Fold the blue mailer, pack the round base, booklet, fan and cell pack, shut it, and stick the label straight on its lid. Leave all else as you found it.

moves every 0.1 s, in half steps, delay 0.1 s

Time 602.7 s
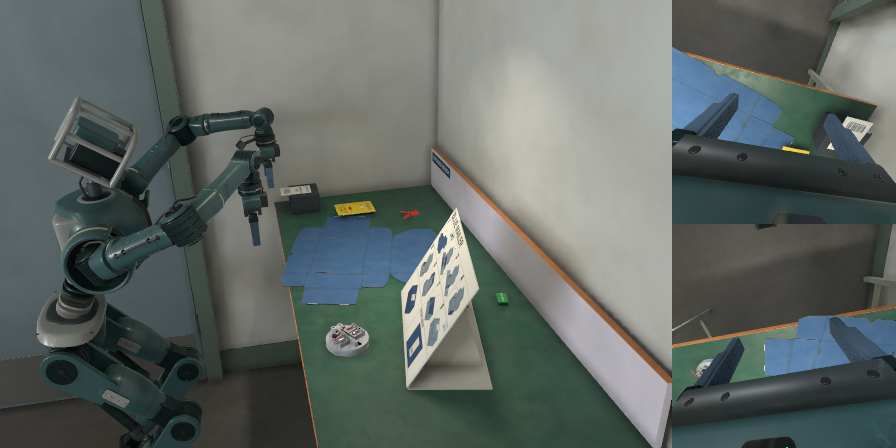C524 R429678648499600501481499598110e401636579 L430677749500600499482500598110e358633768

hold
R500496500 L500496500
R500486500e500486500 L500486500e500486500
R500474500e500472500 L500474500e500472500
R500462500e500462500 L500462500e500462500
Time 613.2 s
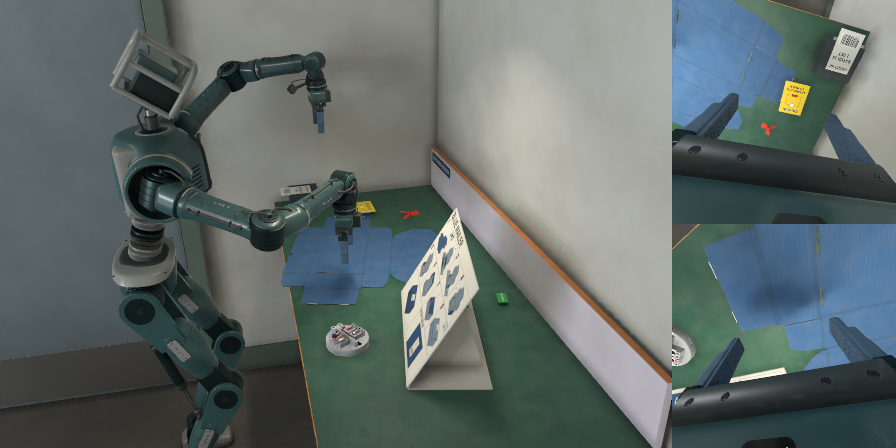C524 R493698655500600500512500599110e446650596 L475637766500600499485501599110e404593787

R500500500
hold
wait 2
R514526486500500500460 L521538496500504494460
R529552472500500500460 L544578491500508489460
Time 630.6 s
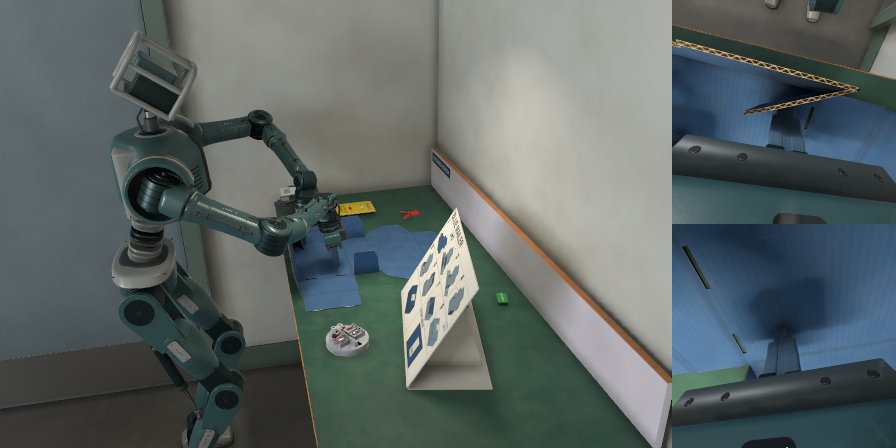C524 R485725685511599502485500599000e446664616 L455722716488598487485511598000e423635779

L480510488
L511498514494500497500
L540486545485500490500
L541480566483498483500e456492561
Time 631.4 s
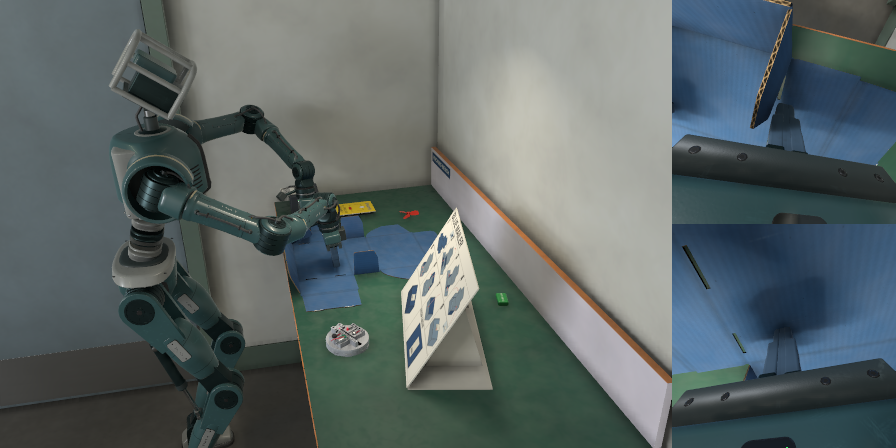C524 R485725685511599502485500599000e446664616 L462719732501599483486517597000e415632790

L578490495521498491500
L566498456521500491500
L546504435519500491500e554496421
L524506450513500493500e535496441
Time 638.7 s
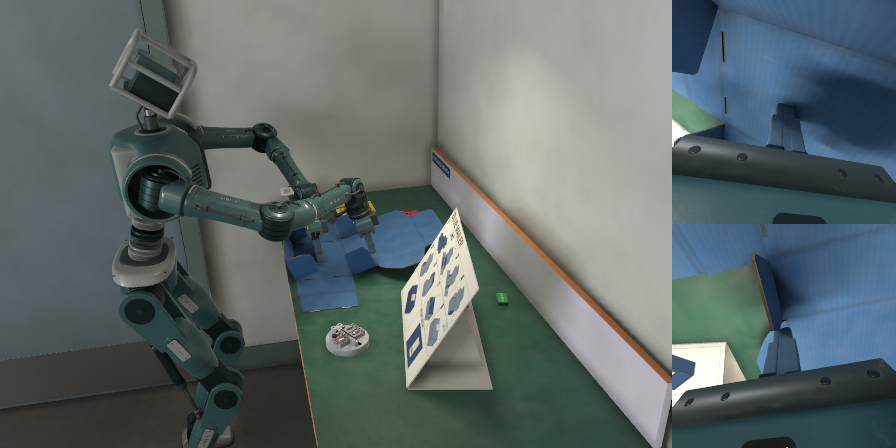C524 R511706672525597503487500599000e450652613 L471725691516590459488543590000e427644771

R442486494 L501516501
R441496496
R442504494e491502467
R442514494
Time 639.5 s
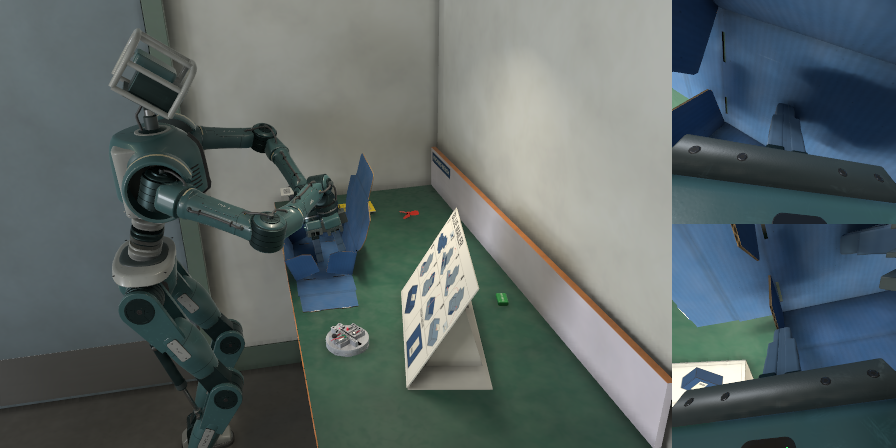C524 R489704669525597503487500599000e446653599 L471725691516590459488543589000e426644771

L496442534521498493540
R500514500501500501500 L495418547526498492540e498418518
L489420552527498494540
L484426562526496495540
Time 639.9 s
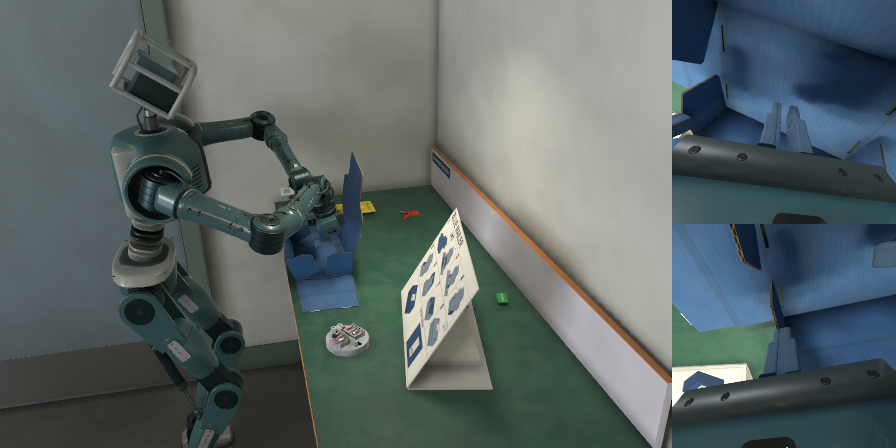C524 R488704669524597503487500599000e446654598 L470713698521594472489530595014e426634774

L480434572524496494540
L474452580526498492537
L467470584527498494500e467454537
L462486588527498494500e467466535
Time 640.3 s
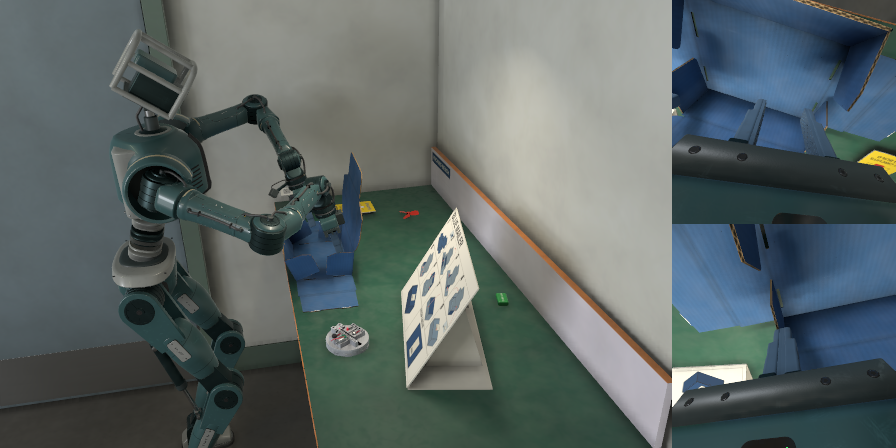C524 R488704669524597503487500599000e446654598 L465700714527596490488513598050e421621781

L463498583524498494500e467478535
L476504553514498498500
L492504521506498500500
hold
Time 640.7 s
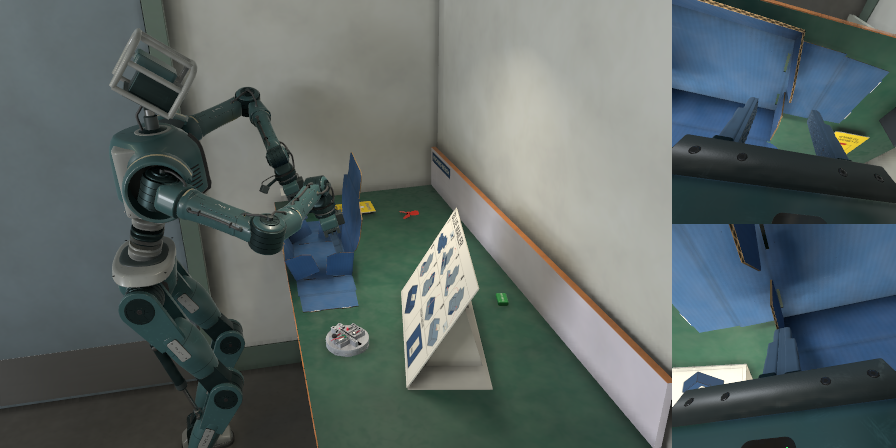C524 R488704669524597503487500599000e446654598 L458699727530595503487501599064e415616788

L501502499
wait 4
L503502500
hold
hold
hold
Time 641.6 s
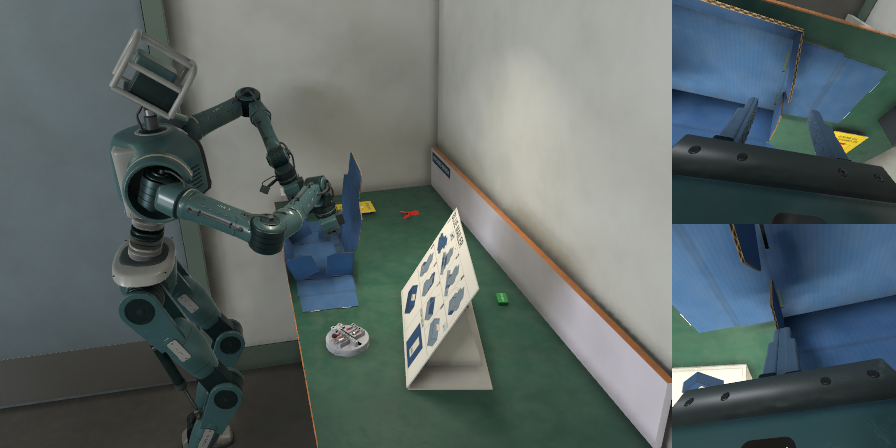C524 R488704669524597503487500599000e446654598 L459700727530595504487500599064e415616788

R497514500
R492518500
R493516498
hold
hold
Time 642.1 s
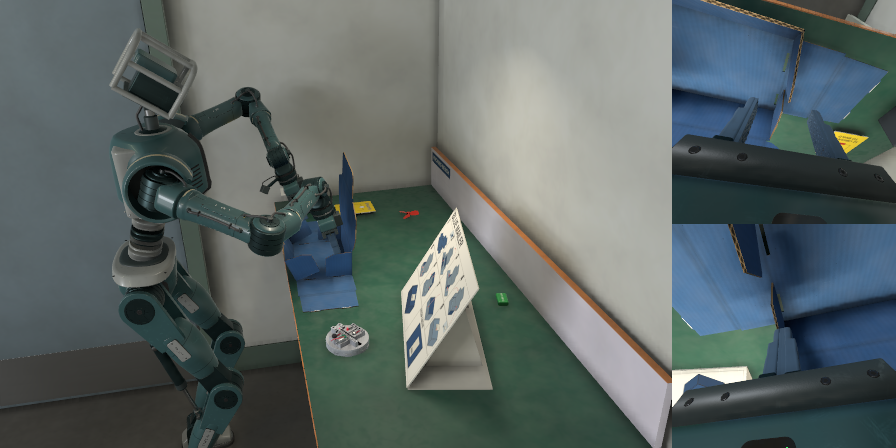C524 R486705669524597503487500599000e445654597 L459700727530595504487500599064e415616788

L504536499502502493500
L507570499503504483500
L506588497503504480500
L509582497502504482500e517556486
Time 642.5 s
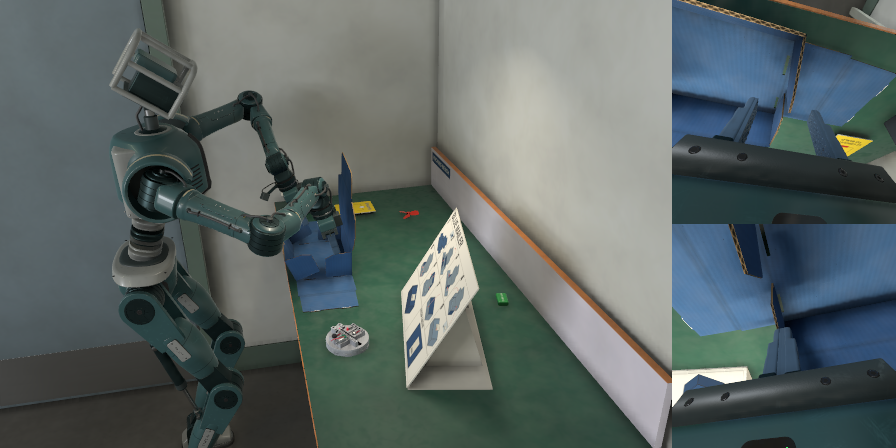C524 R486705669524597503487500599000e445655597 L459707727535593505488500599064e416621787

L514568498500502494500e516538485
L520550501498500507500e515520483
L521532502498500518500e513508482
L520520503498500521488e512500483
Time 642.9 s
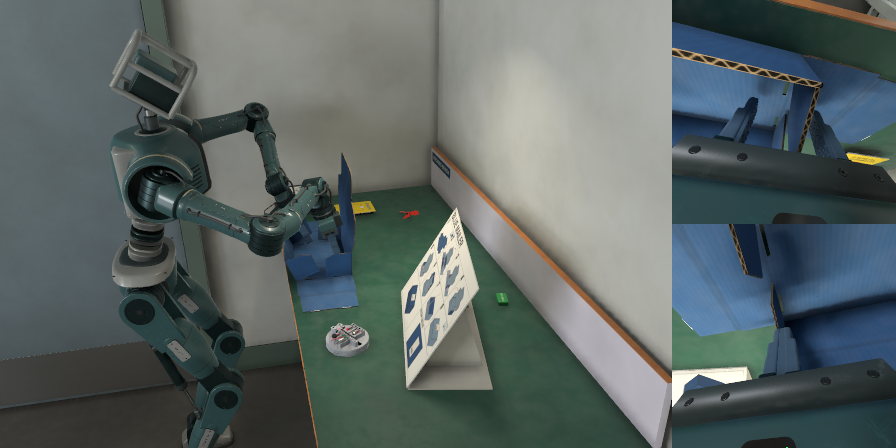C524 R486705669524597503487500599000e445654597 L462721727540592504489500599064e420630784

L525516503497500514500e509502489
L531512504498500507473
L528512504
L518512502501500499475
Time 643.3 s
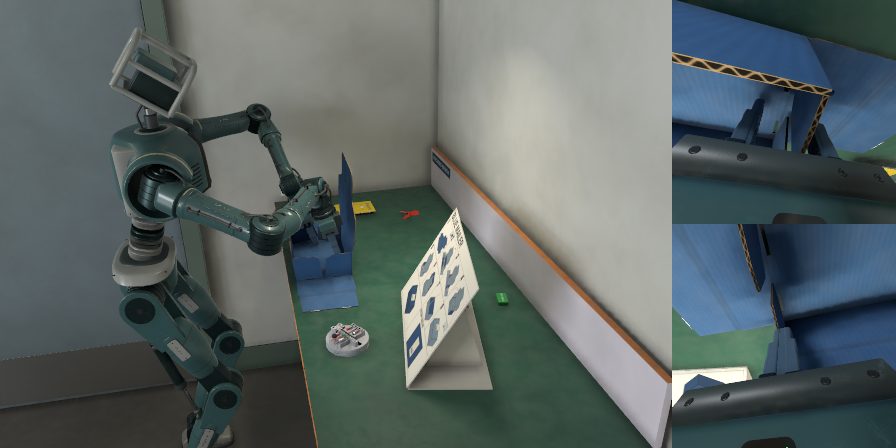C524 R486705669524597503487500599000e445654597 L467724728530595503489500599045e422630781

L510510502
L504512504
L503512506500500500500
hold
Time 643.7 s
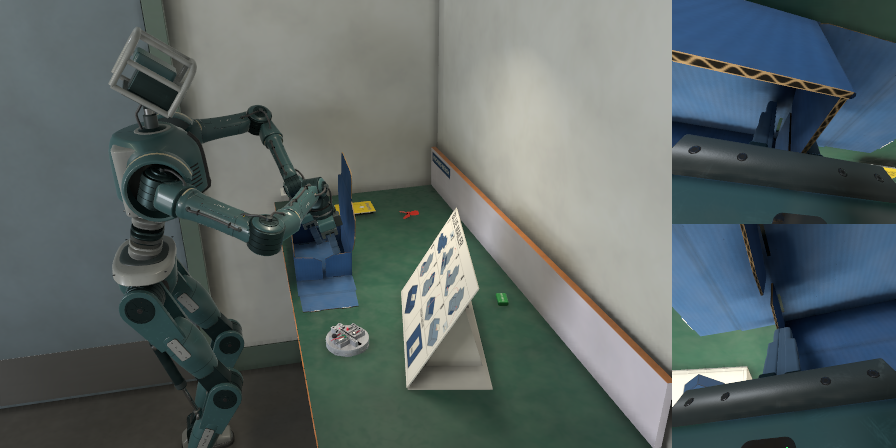C524 R486705669524597503487500599000e445654597 L469725727530595503489500599020e423631780

hold
L503512506501500499480
hold
hold
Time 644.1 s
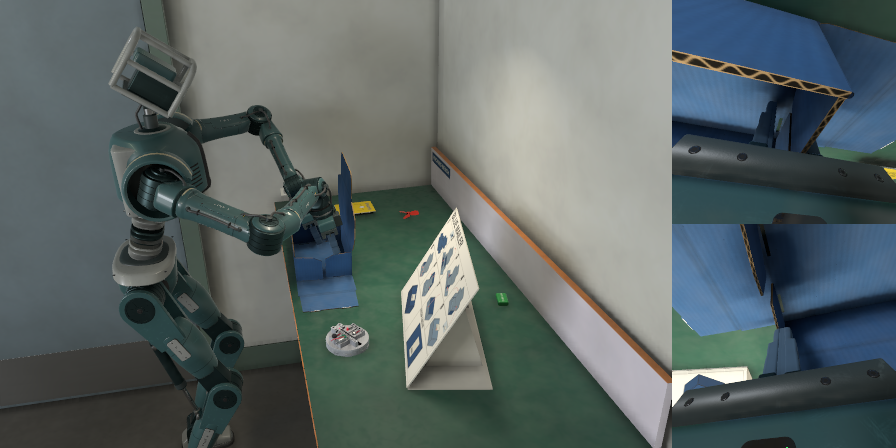C524 R486705669524597503487500599000e445654597 L470725727530595502490501599017e423631780

hold
L500512506
hold
L500512503
hold
R503506497501500499500
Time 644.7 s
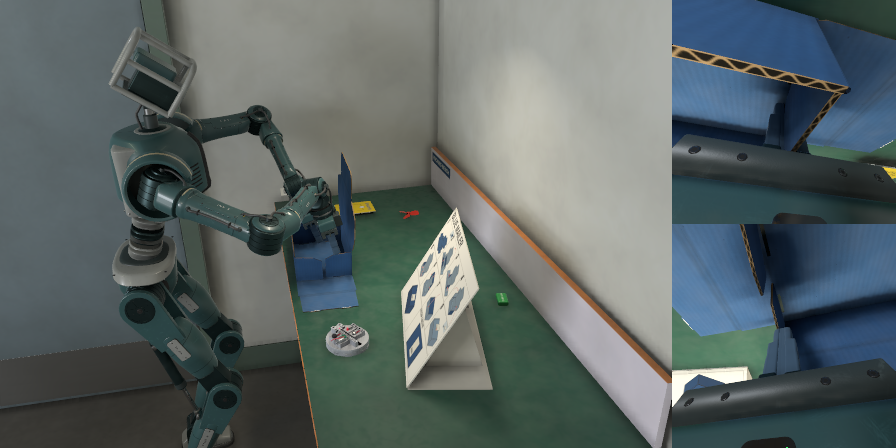C524 R486705669524597503487500599000e445654597 L470725728530595502490501599002e422631780

R491486473511502495500 L500508503
R475466444522506488500 L500504503
R465476423526506484500
R457500414526506484500
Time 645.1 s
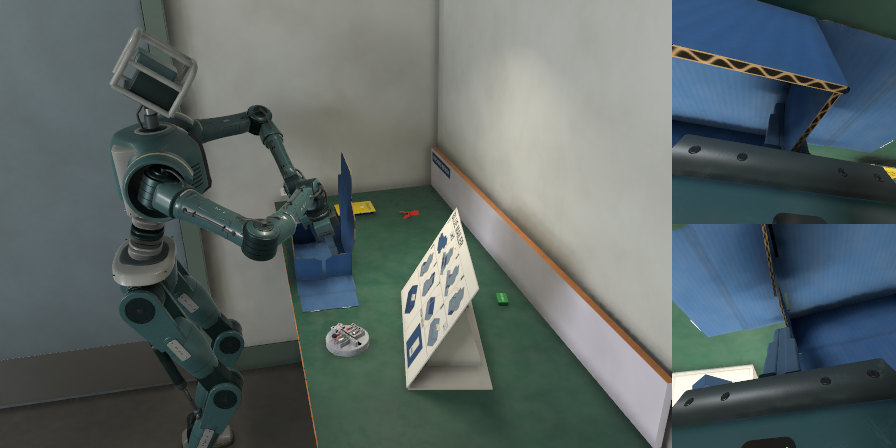C524 R483702663528595510489493599000e441654587 L470725728530595502490501599002e422631780

R453518413526506487500
R450522415526504487500
R445528422524504485500
R438534426524506485500
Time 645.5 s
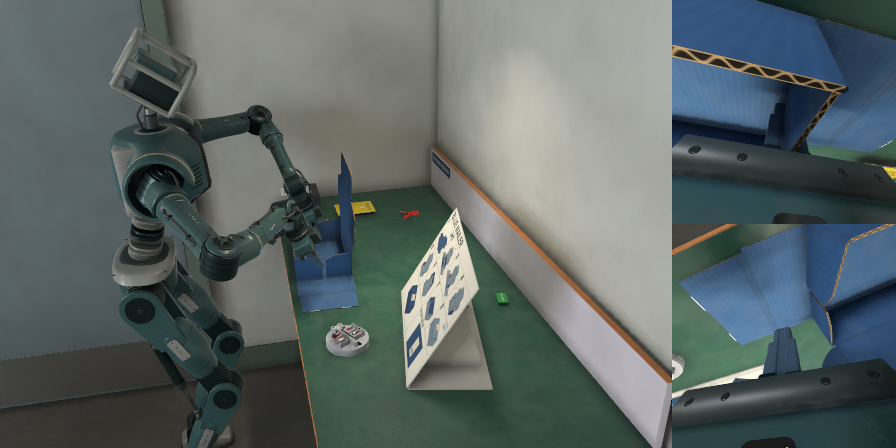C524 R473704645540588526491475596000e419651562 L470725728530595502490501599002e422631781

R437540433524506485500
R438540438523504486500
R448532451520504489500
R460524464516502493500
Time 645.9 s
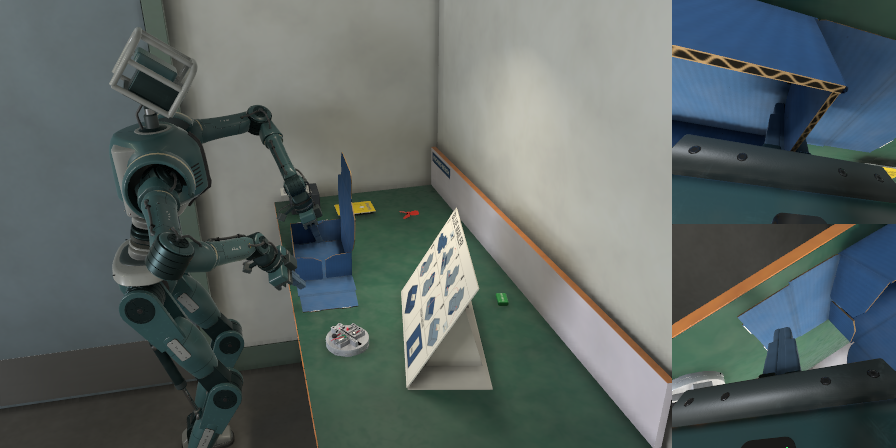C524 R460712630551577538492460591000e397640549 L470725728530595503490501599002e422631781

R471520472513502493500
R472520471512502492500
R478514480507502496500
R490506493
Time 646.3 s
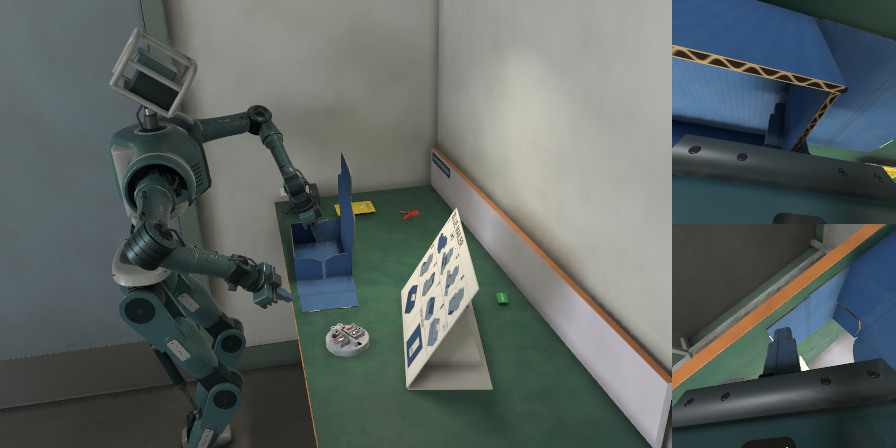C524 R453717622556569545491451587000e390632547 L470725728530595503490501599002e422631781

hold
hold
hold
B493501502
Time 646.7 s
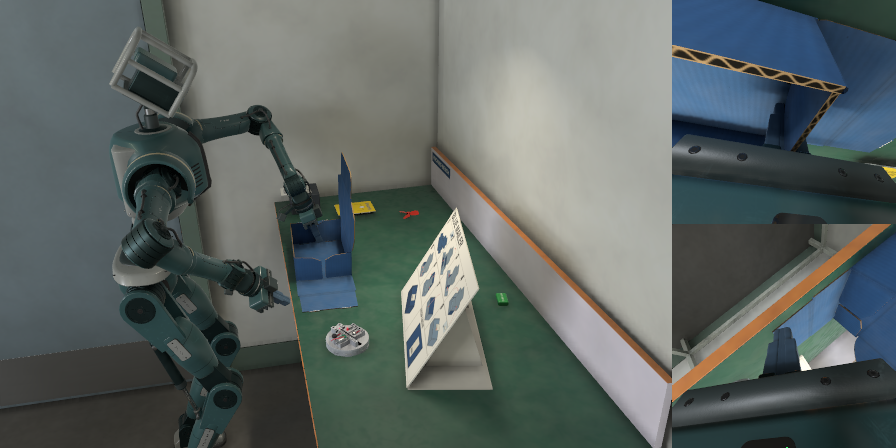C524 R451717621557569545491450586000e389631547 L470725728531595503490501599002e422631781

B480502507
R497498500501500499500 B466503513
L490504501501500501500 B459504515
B464504513
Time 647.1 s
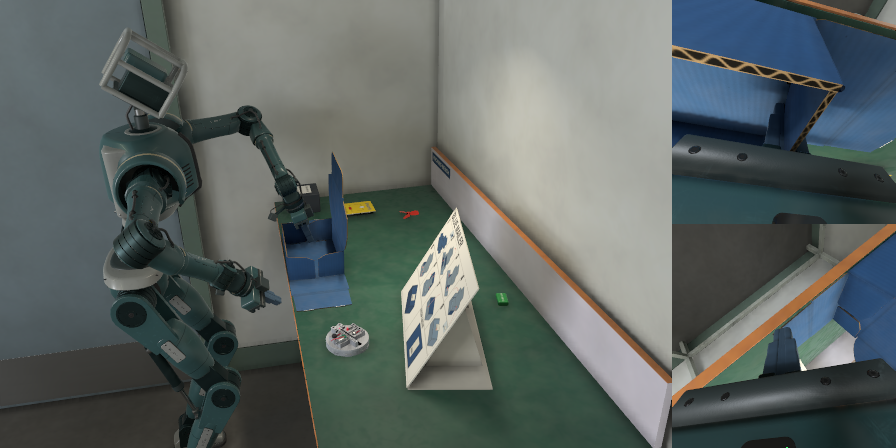C524 R443717623556568547489450586000e385631547 L459725730530595504486500599002e413631781

B479503507
hold
hold
R503502500
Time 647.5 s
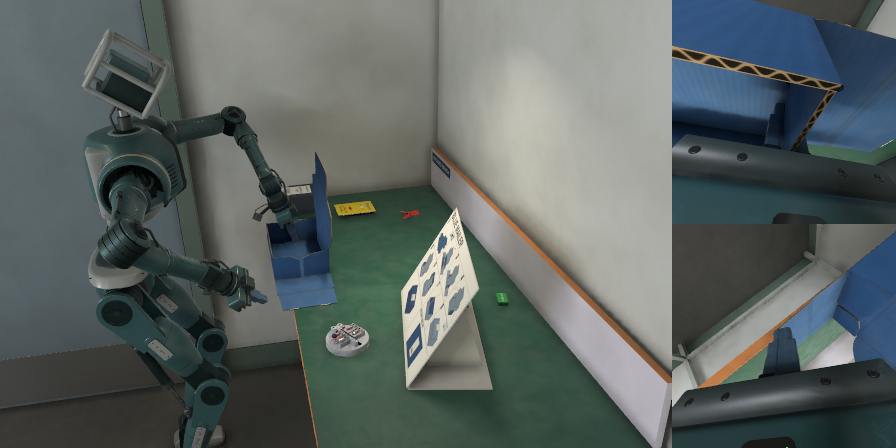C524 R436717625555568548487450586000e377631548 L450725732530595504485500599002e400631782

hold
hold
R501504501 L500502500500500500500
R504518504502506490500 L500504500
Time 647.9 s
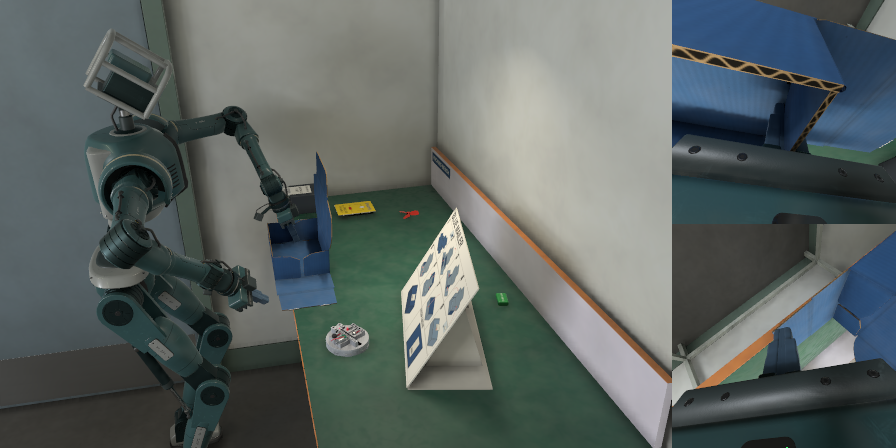C524 R436717625555568548487450586000e378631548 L450725732530595504485501599002e401631782

R507532513503512480500 L500508500
R509538519506516475500 L500510500
R511540520506516472500
R519542523506514475500
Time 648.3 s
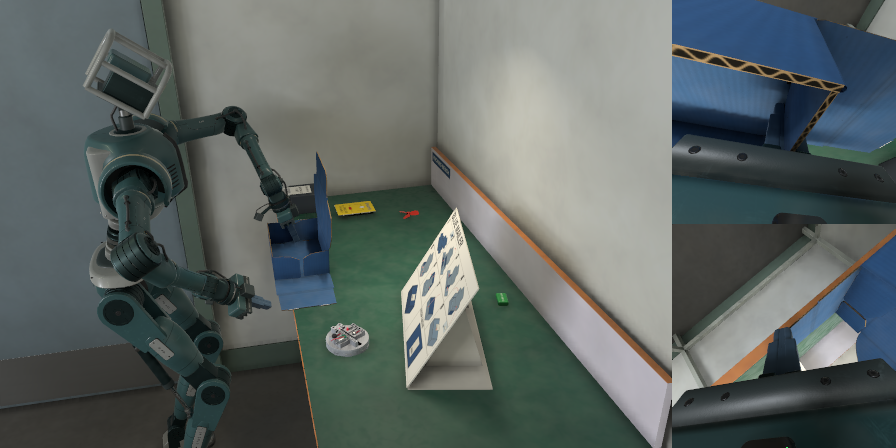C524 R438724627568558544488449585000e381640549 L450725732530595504485501599002e400631782

R529542528506510480500
R538538525503506489500
R538530522
R526502516
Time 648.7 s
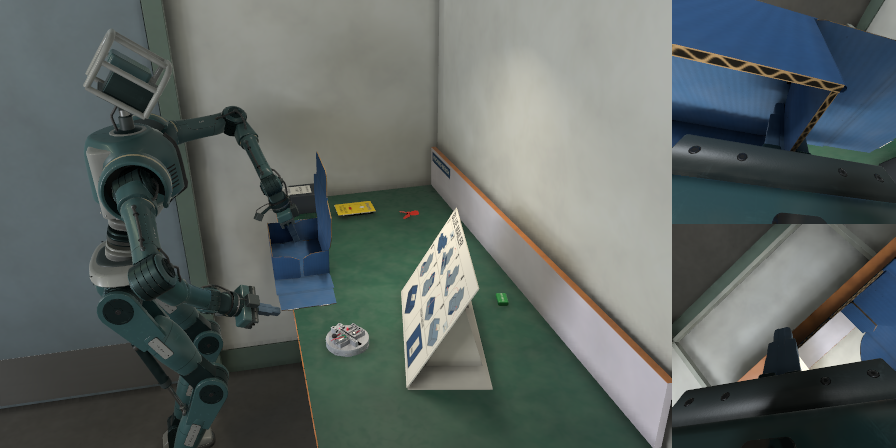C524 R444733632578548541487448584000e386656555 L450725732530595504485501599002e400631782

R511470512501498504500
R503450509504496510500
R500446508504492516500
R501446516502486523500
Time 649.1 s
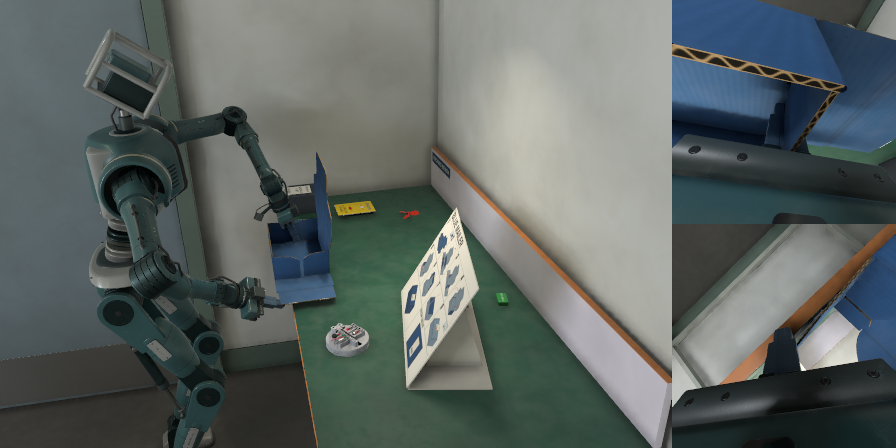C524 R446726635574551544488446583000e387654554 L450725732530595504485501599002e400631782

R501446521502482526500
R501446527502482526500
R499452528501484521500
R501456530501486521500
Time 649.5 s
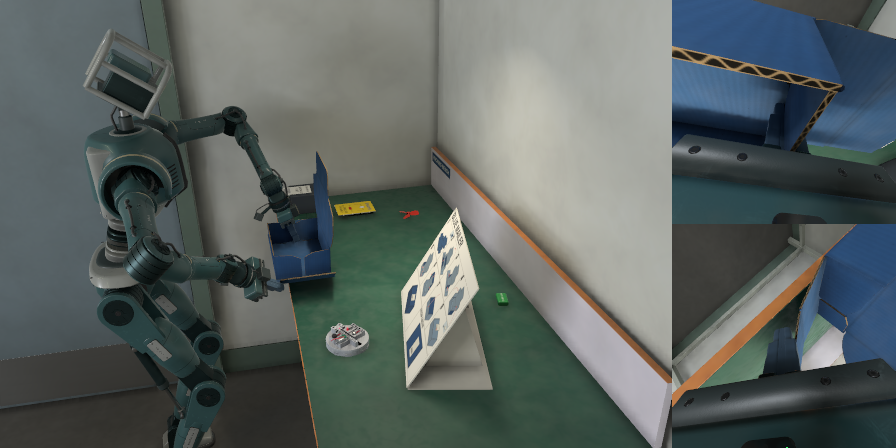C524 R446715639558562553488443581000e387644551 L450725732530595503485502599002e400631783

R502458526499486520500e517474503
R502458523498486518500
R502458520497488520513
R499460525495484524500
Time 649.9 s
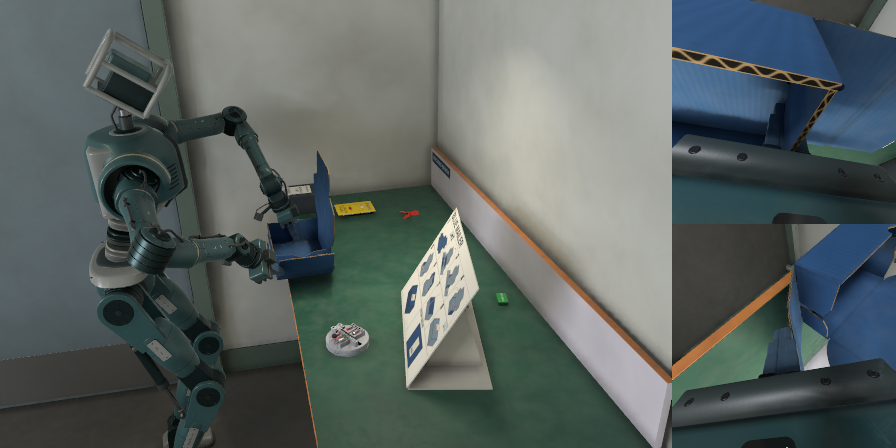C524 R446705644544569557488441580000e389638552 L450725731531595503485502599003e400631783

R501460533492480527526
R502464540491478531500
R500468544491478531523
R499474548491478531500
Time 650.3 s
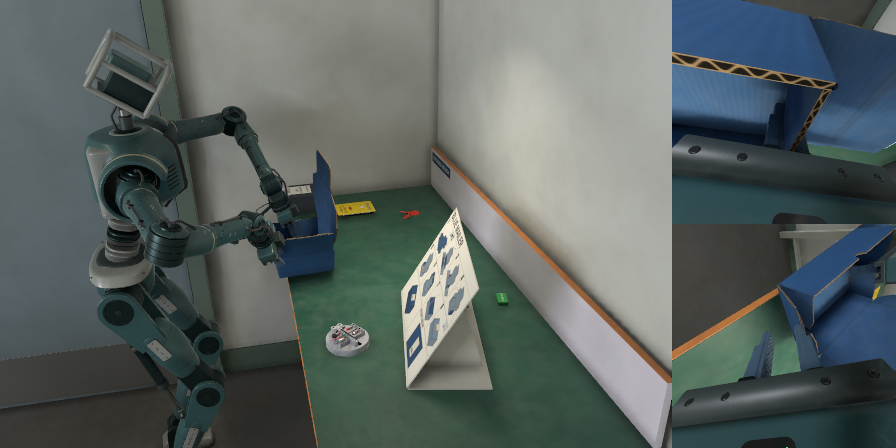C524 R446697651521579557488444582032e397636555 L451725731531595501484504599003e400631783

R497484549492480532521
R497498549492480532500e572502558
R496510545495480532521e565506560
R495522538499480531500e552518555
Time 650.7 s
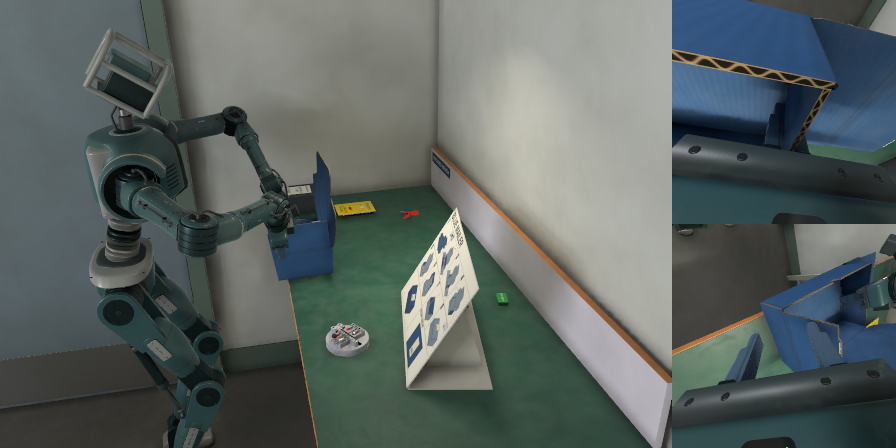C524 R445694662493584554487446583062e412637565 L450725731530595504484501599003e401631782

R496530531502480531514e544524552
R498538524502480531500
R498540521501482530494
R498536518495488518500
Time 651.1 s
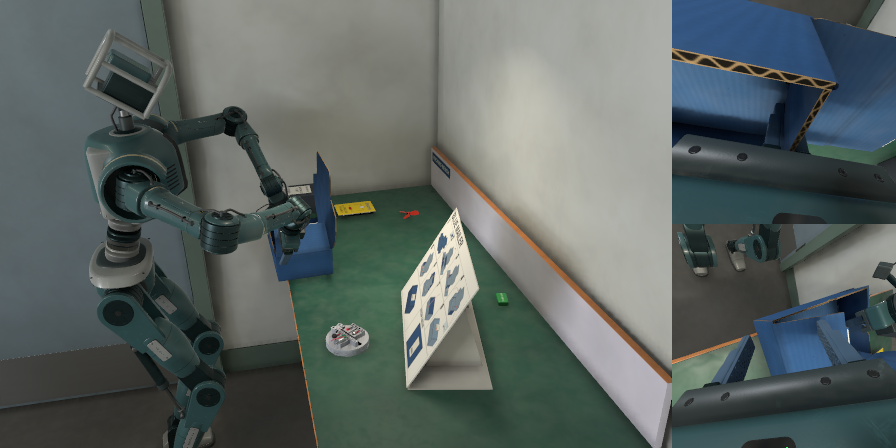C524 R445700668465578552487441580080e422641577 L450725731530595505484500599003e401631782

R498528518488494508488
R497518520482498501500
R497512520479502498500
R500506514486502497500
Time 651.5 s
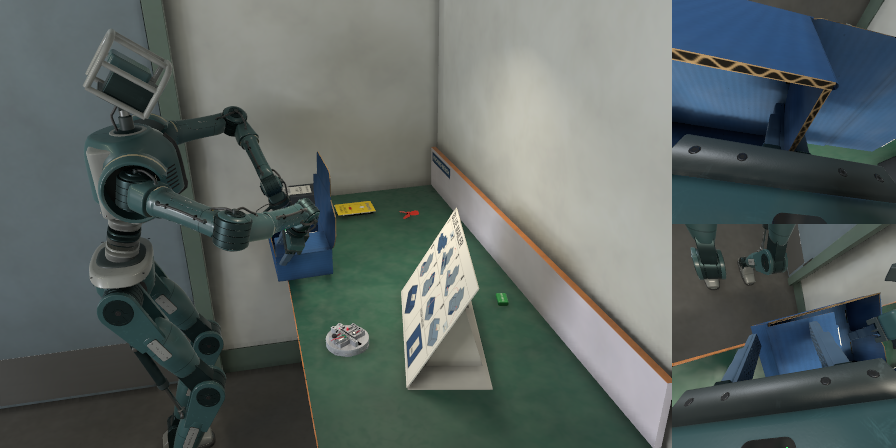C524 R444704672458580543487447584063e427644585 L450725731530595505484500599003e401631782

hold
hold
R501508501486498497496
R503512503470494495493
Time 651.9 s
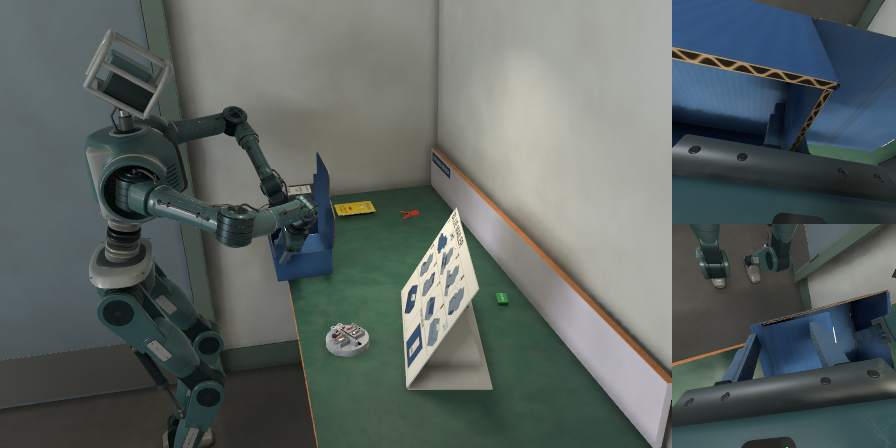C524 R444705673459582540487452587064e429643588 L450725731530595505484500599003e401631782

R501516504465496495500
R501520504466498493496
R501528501468500492500
R501534501466500493495e518486554
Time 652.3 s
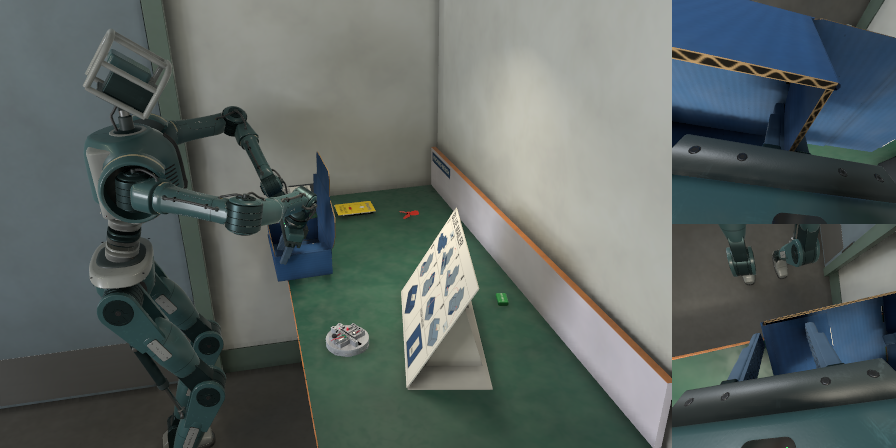C524 R444708673462591516483476595053e433640597 L450725731530595505484500599003e401631782

R500540497469500494500
R499548499473500495494
R499550496480500497500
R499548496490500498489
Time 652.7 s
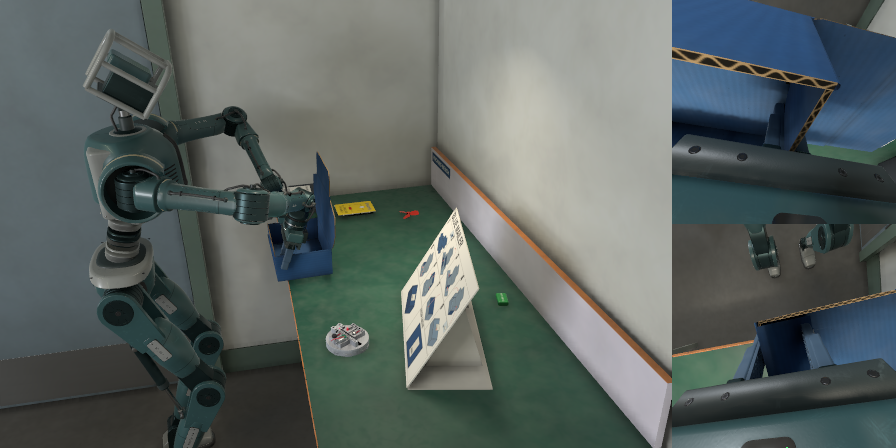C524 R444715672466594496482498598044e436638607 L450725731530595505484500599002e401631782

R500538494497500500500
R497526497501500501483
R499512493499500501500
R500508492496500498490
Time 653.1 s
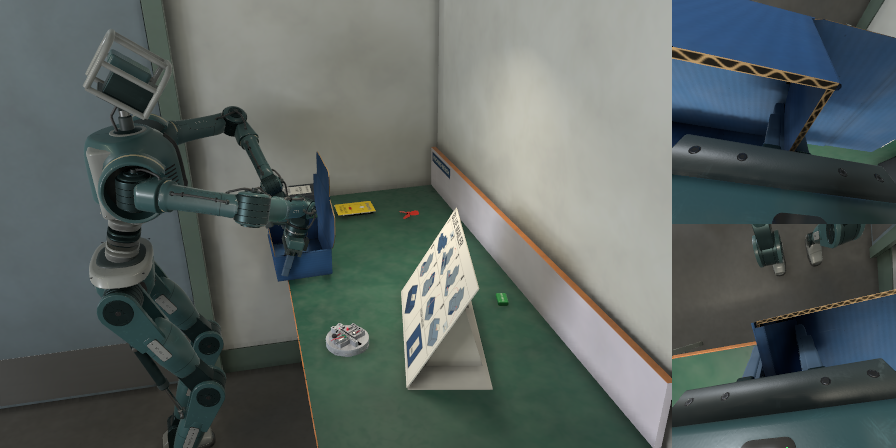C524 R444720671466594495482499598028e436641609 L450725731530595504484500599002e401631782

R502508487492500500490
R502506484490500498490
R500506486490500498490
R500506489492500500490
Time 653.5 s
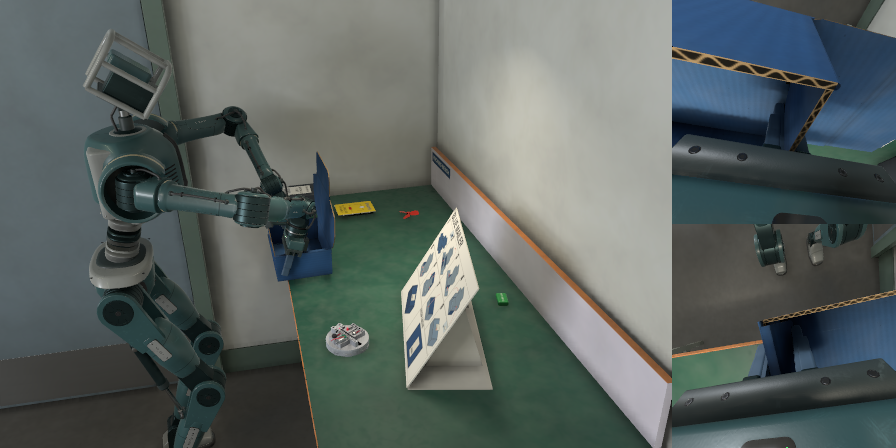C524 R445720669467594494482500598019e436641608 L450725731530595504484500599002e401631782

R500506492492500500491
R500506494493500498493
R499506499494500500495
R499506499494500500495
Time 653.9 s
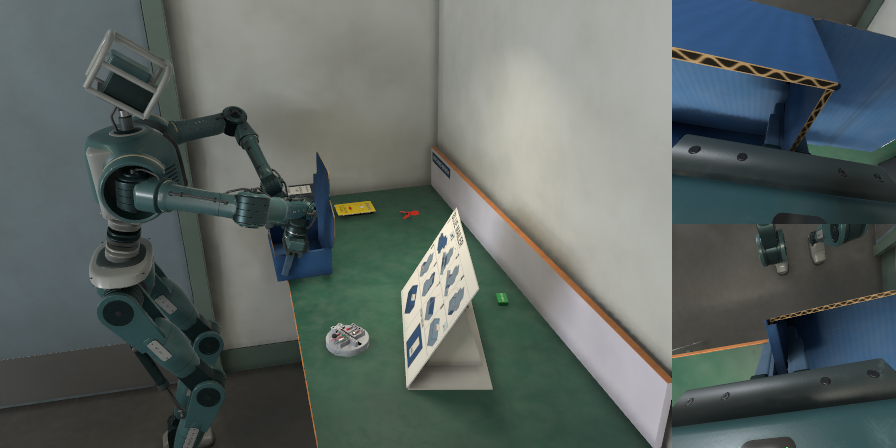C524 R445720668467594493482501598009e436641608 L450725731530595504484500599002e401631782

R499506499494500500495
hold
R499508499493500498508
R499516499
R497526500494500500508
R496536498494498500508
